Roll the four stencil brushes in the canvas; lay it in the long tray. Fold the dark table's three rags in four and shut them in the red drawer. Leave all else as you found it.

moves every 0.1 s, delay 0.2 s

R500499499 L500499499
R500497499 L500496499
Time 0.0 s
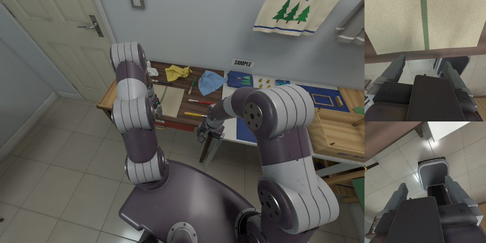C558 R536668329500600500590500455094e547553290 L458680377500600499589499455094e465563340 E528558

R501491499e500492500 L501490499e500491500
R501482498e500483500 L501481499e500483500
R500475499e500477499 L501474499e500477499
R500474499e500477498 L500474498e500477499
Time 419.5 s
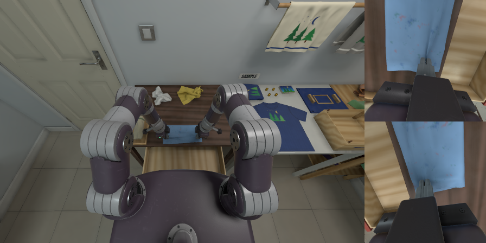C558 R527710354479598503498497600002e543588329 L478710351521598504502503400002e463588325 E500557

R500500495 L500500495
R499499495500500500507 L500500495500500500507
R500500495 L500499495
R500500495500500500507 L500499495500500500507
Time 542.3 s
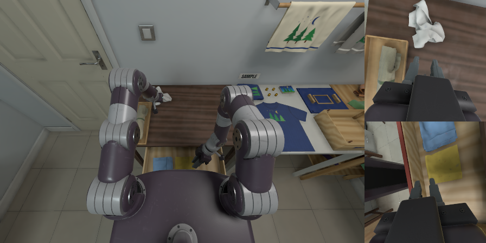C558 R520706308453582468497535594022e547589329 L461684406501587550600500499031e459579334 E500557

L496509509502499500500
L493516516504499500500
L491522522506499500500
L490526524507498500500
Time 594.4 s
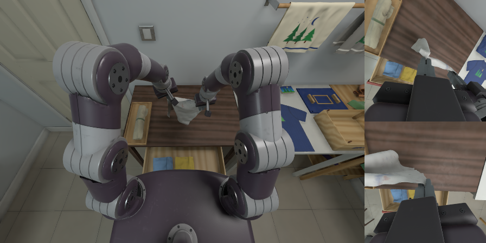C558 R527655371493597525597501524006e541547311 L487636372509593536592479532002e468539298 E500557

hold
hold
hold
hold
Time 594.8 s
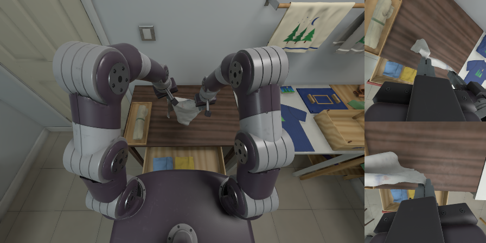C558 R527655371493597525597501524006e541547311 L487636372509593536592479532002e468539298 E500557

hold
hold
hold
hold
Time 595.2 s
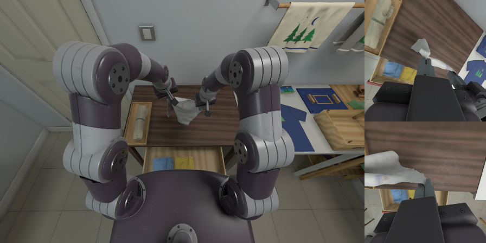C558 R527655371493597525597501524006e541547311 L487636372509593536592479532002e468539298 E500557

hold
hold
hold
hold
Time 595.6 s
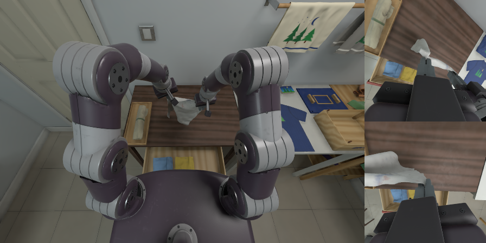C558 R527655371493597525597501524006e541547311 L487636372509593536592479532002e468539298 E500557

hold
hold
hold
hold
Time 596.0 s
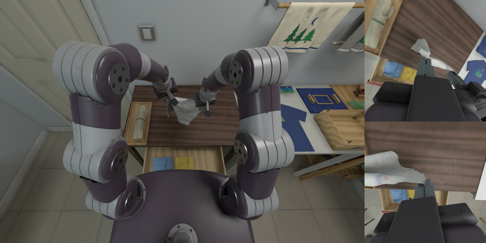C558 R527655371493597525597501524006e541547311 L487636372509593536592479532002e468539298 E500557

hold
hold
hold
hold
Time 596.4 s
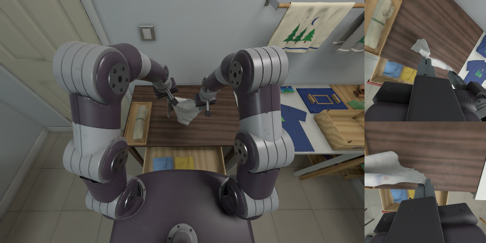C558 R527655371493597525597501524006e541547311 L487636372509593536592479532002e468539298 E500557

hold
R499498498500497499500 L499500498500499500500
R499498497500494499500 L499501497499497499500
R499497496500491499500 L499501495498496499500
R499496494500488499500 L498501494498495499500
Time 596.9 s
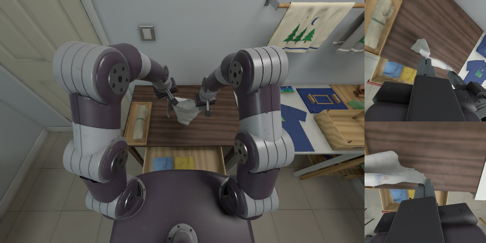C558 R527655371493597525597500525006e541547311 L486636372509593536592479533002e468539298 E500557

R499495493500485498500 L498502493498494499500
R499494493500484498500 L498502493498493498500
R499494494499484498500 L498502493498493498500
R499495494499485498500 L498502493497493499500
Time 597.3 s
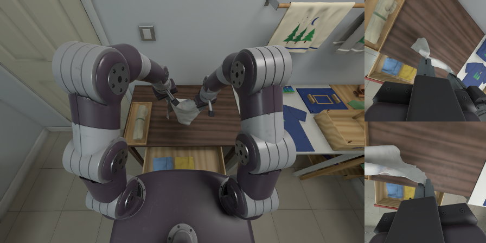C558 R526654370492597524592499538006e542546310 L486637370508594534590478538002e468539297 E500557

R499495494500484498500 L498502493497493499500
R499495493500484499500 L498502493498493498500
R499494493500484499500 L498502492498493498500
R499494493500484498500 L498502492497493499500
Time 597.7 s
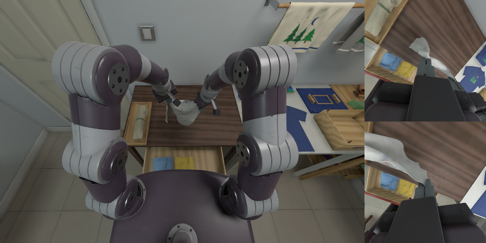C558 R526652367489597521579496561006e543545308 L485639367507595531584478549002e468539297 E500557

R499494493500484498500 L498503493497493499500
R500495493500484498500 L498503493497493498500
R500495493500484498500 L498503493497493498500
R499495493499484498500 L498502492498493499500
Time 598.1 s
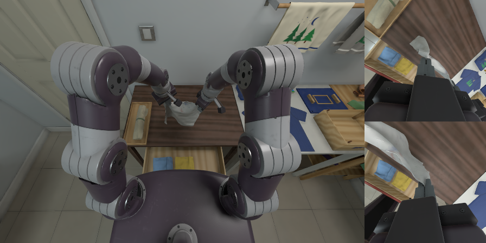C558 R526650365487597518563494578006e543544306 L484640365506596528578478558002e468539297 E500557

R499494493499484498500 L498502492498493499500
R499494493500484498500 L498502493498493498500
R500495494500484498500 L498502493497493498500
R499495494500484498500 L498502493497493499500
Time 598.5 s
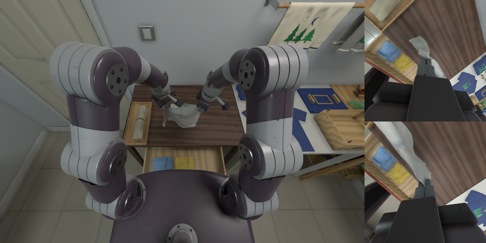C558 R526648362486598515545493589006e544543305 L484641362505596526572478566002e467539296 E500557

R499494494500485499500 L498503493497493499500
R500495493500485499500 L498503493498493499500
R500495493500485498500 L498502493498493498500
R500495493500486498500 L498501493498494499500
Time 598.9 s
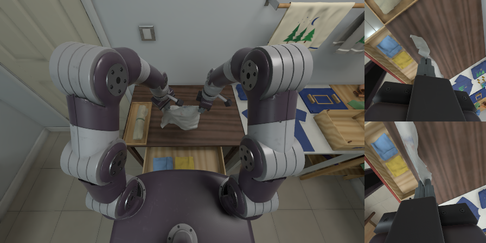C558 R525646360485598511521492597005e544542303 L483643359505597522564480574002e467539297 E500557

R499496495500489499500 L498501495498495499500
R500497496500492499500 L499500496499497499500
L500500498
L500499499500499500500
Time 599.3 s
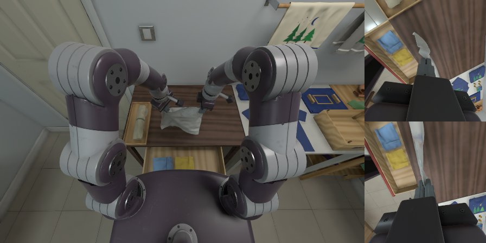C558 R526644358485599509501491600005e545541302 L482644357505598520556481580002e467539297 E500557

L500499499
hold
hold
hold
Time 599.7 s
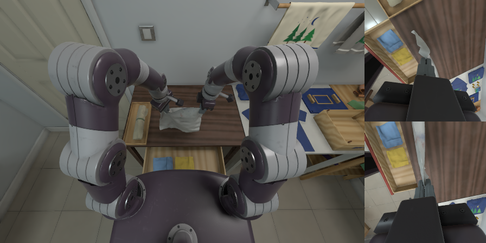C558 R526644357486599508498491600005e544541302 L482644357505598519555481581002e467539296 E500557

hold
hold
hold
hold
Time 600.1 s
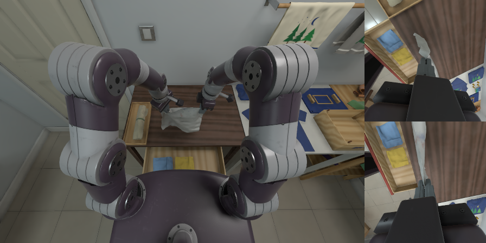C558 R526644357486599508498491600005e544541302 L482644357505598519555481581002e467539296 E500557

hold
hold
hold
hold
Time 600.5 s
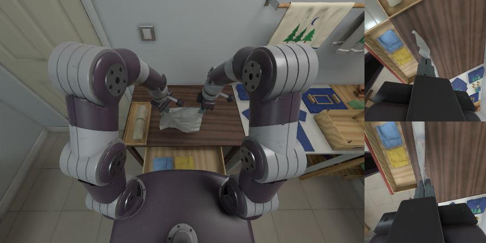C558 R526644357486599508498491600005e544541302 L482644357505598519555481581002e467539296 E500557

hold
hold
hold
hold
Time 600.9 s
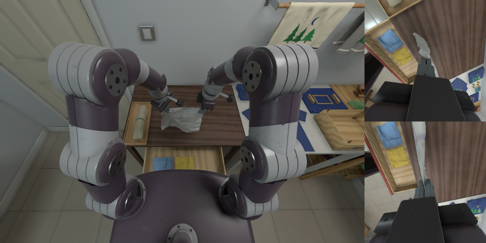C558 R526644357486599508498491600005e544541302 L482644357505598519555481581002e467539296 E500557

hold
hold
hold
hold
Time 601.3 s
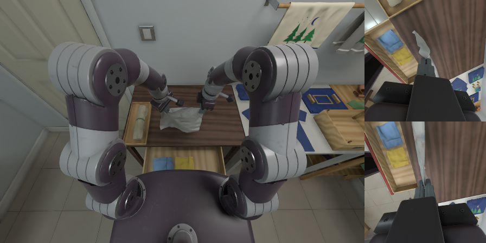C558 R526644357486599508498491600005e544541302 L482644357505598519555481581002e467539296 E500557

hold
hold
hold
hold
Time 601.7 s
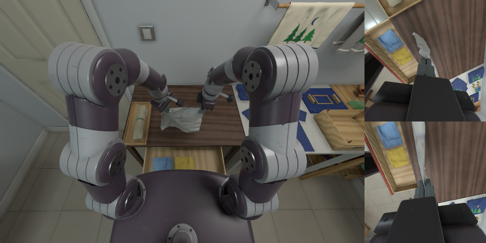C558 R526644357486599508498491600005e544541302 L482644357505598519555481581002e467539296 E500557

hold
hold
R501499506502500499500 L501500505501499500500
R502500513504500499500 L502500513502499499500
R504500523507500498500 L503500523504498498500
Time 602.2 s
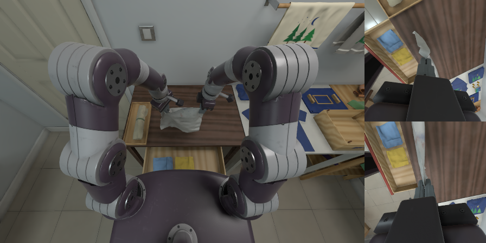C558 R526644357486599508498491600005e544541302 L482644357505598519555481581002e467539296 E500557

R506500531510501497500 L504500532505497498500
R507500538512502496500 L505500537506496498500
R507500540513502497500 L505500539507496498500
R506501540513501497500 L504501540509496497500
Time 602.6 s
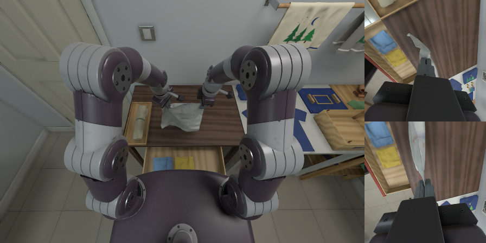C558 R527644367488598517498483599005e544543305 L483644366506597524552477582002e468542301 E500557

R505502540513501498500 L503503540510497497500
R503504541513501499500 L502505540511498498500
R502506540514500500500 L501506540512499498500
R501508539513500501500 L501508539512499498500
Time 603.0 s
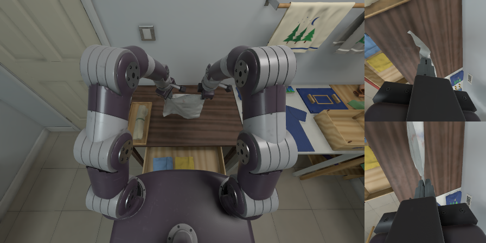C558 R529645381492595531499469595005e543547311 L485645381507594533548468582002e469548309 E500557

R500510535512500501500 L500510535512500498500
R500513527509500501500 L500514526509500499500
R500517516 L499518516
R500521502500500500500 L499522502500500500500
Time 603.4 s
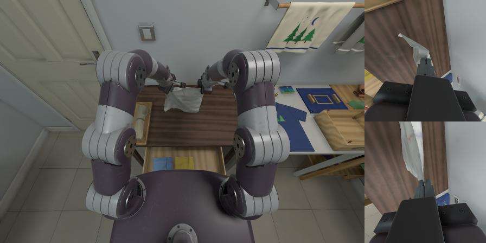C558 R529649398491588547500453588005e543554319 L485648397509588546546455577002e469555317 E500557

R500524491496500499500 L500525491496500500500
R499527482493500499500 L500526483493500501500
R499526478491500499500 L500527478491500502500
R500527475490500499500 L500526475490500502500
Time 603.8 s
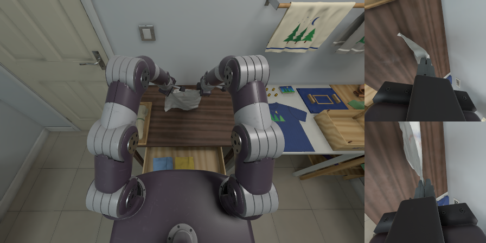C558 R529658403491587549499451587005e543560323 L485658402509587549546453575002e470561322 E500557

R500526474490500499500 L500526474490500502500
R500525474490500498500 L500526473490500502500
R500525473490500498500 L499525473490500502500
R499525473490500499500 L499525473490500502500
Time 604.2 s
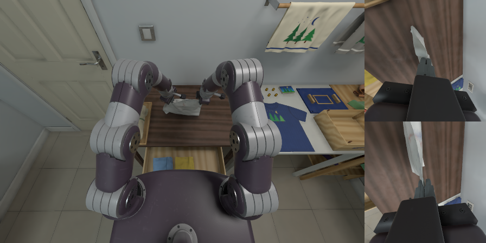C558 R529670393493593537499463593005e541564326 L485670392507593537547464581002e471565324 E500557

R499525473490500499500 L500525473490500502500
R500524473490500499500 L500525473490500502500
R500524474491500499500 L500524474491500502500
R499522475492500499500 L500523475492500502500
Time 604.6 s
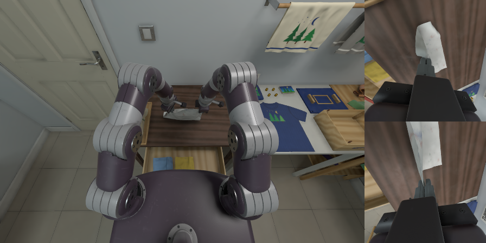C558 R529679384495597525498475597005e540568328 L485679383505597525547476585002e473569326 E500557

R500521476493500499500 L500521476494500501500
R500520477495500499500 L499520476495500501500
R500520477496500499500 L499520477496500501500
R500519477496500499500 L500519478496500501500
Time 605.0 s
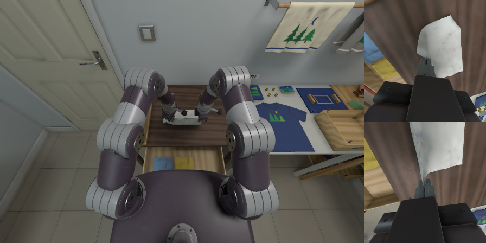C558 R530691372497599512498488599005e539573330 L485691371503599512548488587002e475574328 E500557

R499519478496500499500 L500519478496500501500
R499519479497500500500 L500519478496500501500
R500520478497500500500 L500519478497500501500
R500518479497500499500 L500519478497500501500
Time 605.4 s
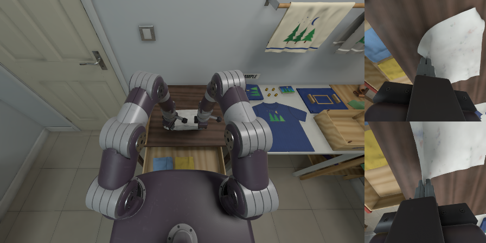C558 R530698364499600507498493600005e537578331 L485698363502600507548494587002e477578329 E500557

R500516480496500499500 L500517480497500501500
R500512485 L499512485497500500500
R500508490498500500500 L499508489498500500500
R499504494 L500504494
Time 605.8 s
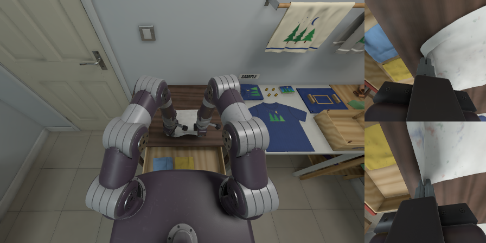C558 R530707355500600501498499600005e536583333 L486707354500600501548499588002e479584330 E500557

hold
R500499499
hold
L499500499500500500510
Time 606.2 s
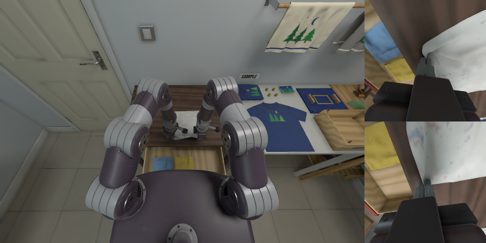C558 R530710352500600499498501600005e535585333 L486709351500600500548500588002e479585330 E500557

L499500499500500500505
L499499499500500500509
L500498498
L499497497500500500511
L499495497
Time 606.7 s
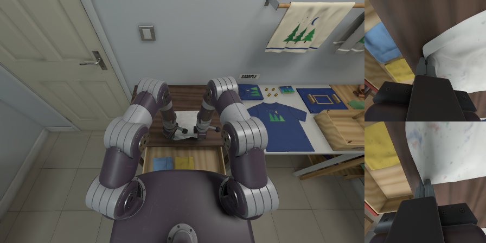C558 R530710352500600499498501600005e535585333 L485709351500600499548500588014e479585330 E500557

L499492497500500500505
L498488496500501500500
L498484496500503500500
L497484497500507500500
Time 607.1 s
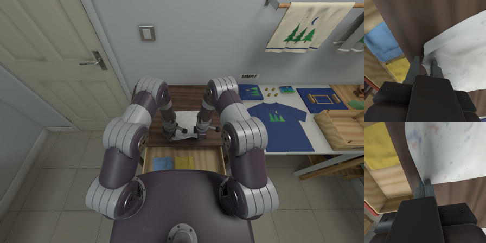C558 R530710352500600499498501600005e535585333 L485708350500600500548500588030e479583330 E500557

L497487498500511500500
L496491498501515500500
L496494498501518500500
L496495498501519500500
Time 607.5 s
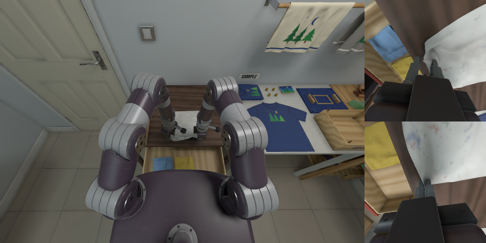C558 R530710352500600499498501600005e535585333 L484702349500600500554500584030e478578328 E500557

L496495498500519500500
L496495498500520500500
L496495499501520500500
L496495499501520500500
